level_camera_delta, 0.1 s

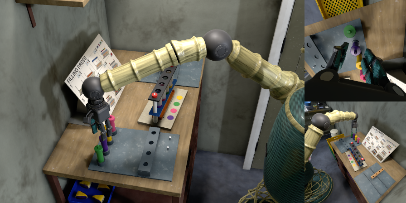R -243 996 954, 0 100 0, -71 0 70, 48. Camera 1140, -2 66 75, 100 3 0

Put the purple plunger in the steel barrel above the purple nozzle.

R499522501500501499500
